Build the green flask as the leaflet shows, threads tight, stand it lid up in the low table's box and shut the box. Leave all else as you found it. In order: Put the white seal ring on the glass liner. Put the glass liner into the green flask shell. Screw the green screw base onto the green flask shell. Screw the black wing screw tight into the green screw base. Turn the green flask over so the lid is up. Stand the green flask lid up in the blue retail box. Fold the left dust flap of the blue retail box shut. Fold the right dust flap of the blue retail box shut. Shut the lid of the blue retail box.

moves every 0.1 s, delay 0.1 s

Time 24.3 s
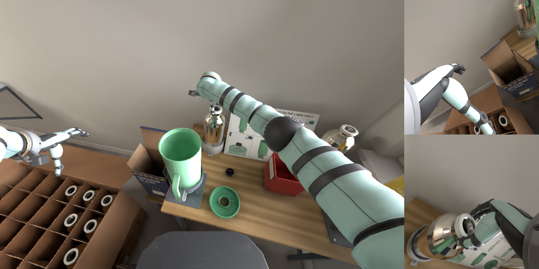C549 R514610383504600501547498588049t512504604i518566606m503565605e549567303 L401595307500600500501500400081t513531589i518390590m503389591e364549219 E500545

Rt500501500i500500499m500500499
Rt500501500i500501500m500501500
Rt500500501i500501500m500501500
Rt500499500i500502500m500502500
Rt500496500i500506500m500506500
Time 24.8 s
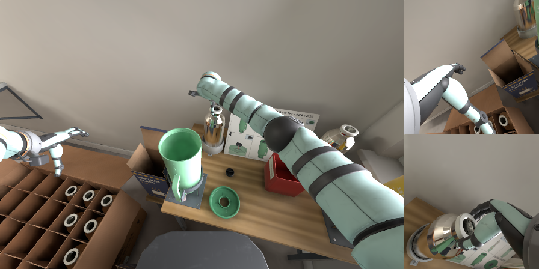C549 R514610383504600501547497588055t512501604i518569605m503568606e549567303 L401595307500600500501500400081t513531589i518390590m503389591e364549219 E500545

Rt500493500i500512500m500513500
Rt501494500i500510500m500511500
Rt501499500i500505499m500506499
Rt501504500
Ri500499500m500499500
Rt500503500
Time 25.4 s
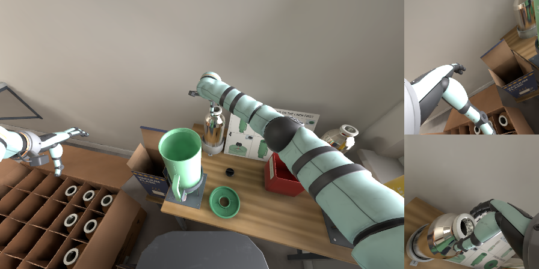C549 R514610383504600501547497588067t513499604i518579605m503579605e549567303 L401595307500600500501500400081t513531589i518390590m503389591e364549219 E500545

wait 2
R501496498
R501493498
R502490498e503494501
R502488497500500502500
R502490496500500503500
